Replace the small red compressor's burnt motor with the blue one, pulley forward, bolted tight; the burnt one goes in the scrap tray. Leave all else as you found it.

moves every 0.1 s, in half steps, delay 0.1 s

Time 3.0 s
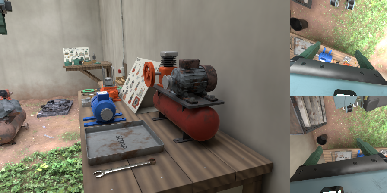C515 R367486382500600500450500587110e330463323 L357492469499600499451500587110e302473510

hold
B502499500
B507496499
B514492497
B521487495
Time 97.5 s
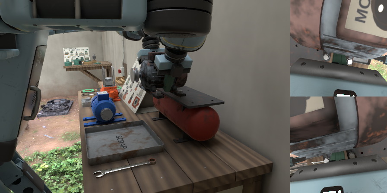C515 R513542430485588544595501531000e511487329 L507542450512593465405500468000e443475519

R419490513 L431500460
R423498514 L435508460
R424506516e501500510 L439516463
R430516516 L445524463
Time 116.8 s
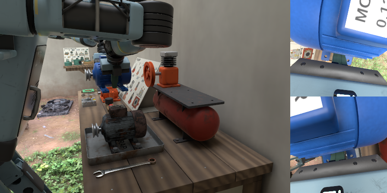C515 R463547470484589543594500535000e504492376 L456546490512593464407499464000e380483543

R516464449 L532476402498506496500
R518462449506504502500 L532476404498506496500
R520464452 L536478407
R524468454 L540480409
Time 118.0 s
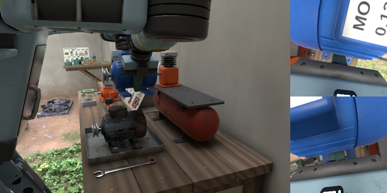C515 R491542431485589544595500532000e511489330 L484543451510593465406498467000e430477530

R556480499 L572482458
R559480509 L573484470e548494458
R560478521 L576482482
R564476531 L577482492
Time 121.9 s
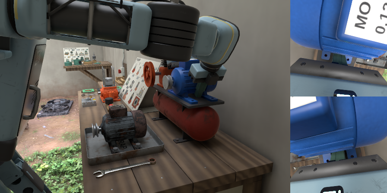C515 R545550439484586548595500531000e510497349 L539550458511594468405500469000e459487498

hold
hold
R493490509498498500500 L503496488494500498500
R496490502494496500500 L501498492490500497500
R498492496 L500498500492500497500
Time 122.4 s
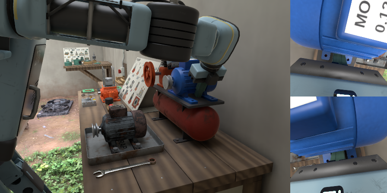C515 R545550439484586548595500531000e510497349 L539550458511593466405500469000e459488498

R501490490 L497498508
R503482484500500498500 L497486514
R505472482e506478480 L495472514
R506458476 L490452519
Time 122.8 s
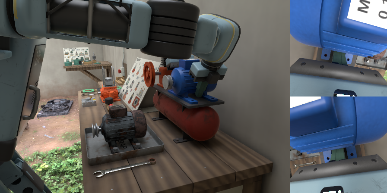C515 R546549437484587546595500533000e510496348 L538550459512592463405500469000e458489500

R503446468498500500510 L482440525502500500510
R487442461494500498507 L464436521506500502507e473452540
R467450459490500497511 L443448511508500503511e466450547
R448462455484500495500 L420466501512500505500
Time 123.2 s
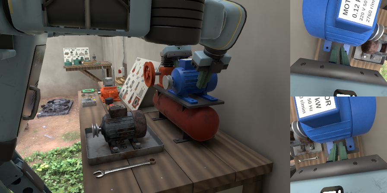C515 R545539431485589544595500533010e511490341 L534539463512593465405500469004e454482507

R431470456478500494508 L404482494516500505514
R419480459476502494500 L397492487517500507500
R413488461477502492505 L397496485517500507504
R415500465479500492500 L401510486514500505500
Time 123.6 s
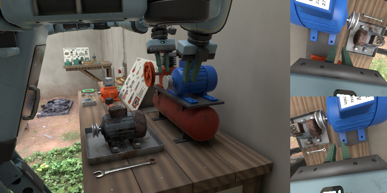C515 R531533421490594531595500532018e511482331 L515534462509596475405500469020e445473517

R418512471482500495500 L409528486510500505500
R421530481488500497500e499494494 L419550487506500504500e478504520
R426546492492500499500 L429566488504500502500
R430560498 L433576488
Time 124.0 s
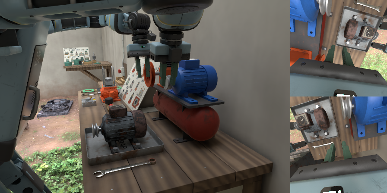C515 R513536414495598519595499532023e510479327 L495539459506598483405500469024e438472523

R432570502498500500503 L433580488
R435574505 L437578489
R441574507 L439576487500500500504
R451576506 L441574483e498534504
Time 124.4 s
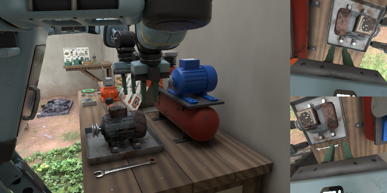C515 R498550414495599516595500531026e511485329 L480556457506599484405500469024e435479527

R463578505500500500504 L443570481500500500505e502534498
R477576506 L448564480
R489574507e497536518 L450562478
R497570508 L455558480
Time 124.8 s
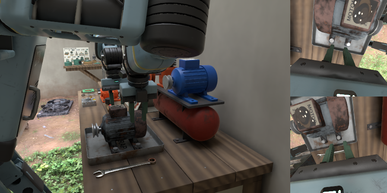C515 R490565415495598516595500531030e510495333 L469570453506599484405500468030e435487527

R501560506500498500503 L461550483500500500503
R502544502 L471536488
R502528502 L483522493
R502512502 L492510495
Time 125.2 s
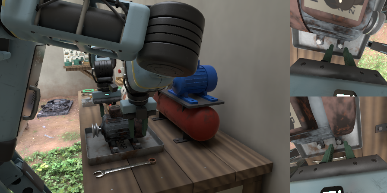C515 R490580417494598516595500532033e509502336 L459582449506599484405500468033e435496525

hold
R500500500
hold
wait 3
R500506500500506498500 L500504502500492500500
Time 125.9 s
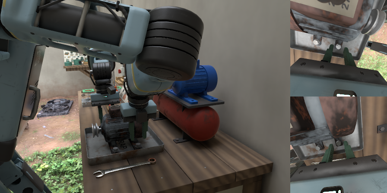C515 R490582417494598516595500532033e509503337 L458584448506599484405500468033e435497525

R500512498500512498500 L500512502500482500500
R498518498500516500500 L498520502500472500500
R498520498500516500500 L498522500500470500500
R500520498500510500500 L498520500500480500500e498516498
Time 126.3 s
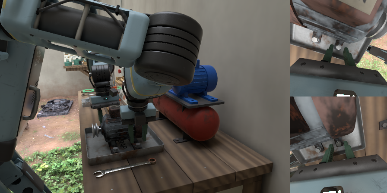C515 R490585417496598517597500523033e509505336 L458587449508599485411500454033e434500525

R500516498500504500500 L500516500500492500500
R500510500 L502510500
R500508500 L500506500
hold
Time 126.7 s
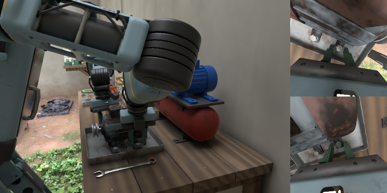C515 R489588417497598517598500520033e508507336 L458590449509599485414500449033e434503525

L498502500
R500500500500500500467 L500502500500500500467
L500500500
hold
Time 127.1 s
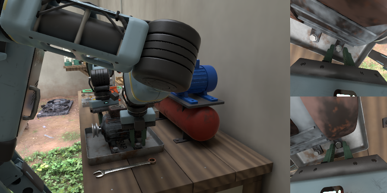C515 R490588417497598517598500520019e508508336 L458590449509599485414500449022e434503525

hold
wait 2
R500496500 L500496500
R500490500 L500490500
R500478500 L502482502
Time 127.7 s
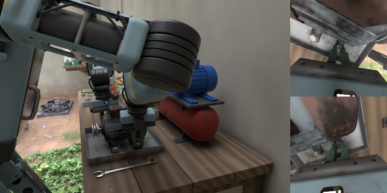C515 R489588417497598517598500520014e508508336 L458590449509599485414500449014e434503525

R500466500 L506472502500502500500
R500448498500496500500e508464495 L516460505500506500500
R500430496500492500500 L527448510500510500500
R502412494500488500500 L541438517500514500500
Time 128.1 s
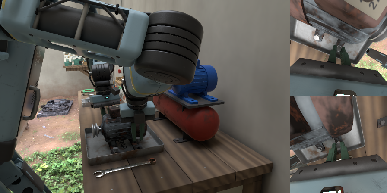C515 R489582417497598517598500520014e509503335 L459585449509599485413500450014e434499526

R506404495500486502500 L548434522500516500500e501440508
R523404494500490502500 L554430523500518500500e502440504
R541410493500492500500 L558428521500516500500e502446502
R559416493500496500500 L561426519500512500500
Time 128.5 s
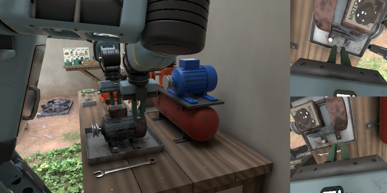C515 R492561415495598517596500529014e511491331 L470570454507599484408500461014e434487527

R571422494 L563428517500510500500
R577424496 L565430513500506500500
R580430499 L565432513500504500500
R584446505e501472512 L565432511
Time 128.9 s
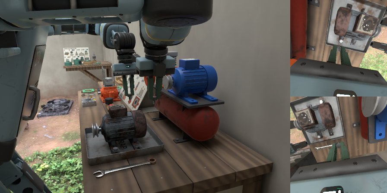C515 R506543414495598517595500531014e510482327 L483554457505598484405500468014e436478526

R589462515500500500500e504480528 L567436512
R592480528e504494543 L571448512
R597494536e505502559 L577458512
R601502539 L583472513
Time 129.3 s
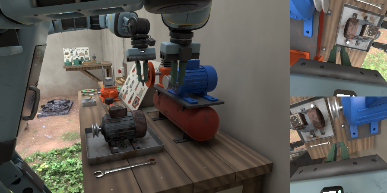C515 R525534417494598517595500532014e511478333 L498541460505598483405500469014e440473522

R601506539500498498500 L585488513
R591506538 L577500512
R581506535e495520588 L569506510
R564512527498500498500e489524579 L555512509
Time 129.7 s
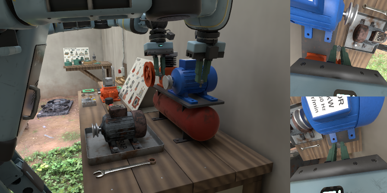C515 R546535426494598517595500533014e511480349 L516537463505598483405499469014e448474514

R547522520 L542518507
R527520510 L524516504
R512516505 L510514501
R502512500 L502508500
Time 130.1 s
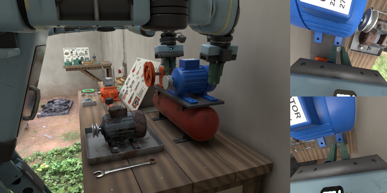C515 R557538430494598516595500533014e509484363 L525540464505598483405499469014e453477508

L500504500
hold
hold
hold
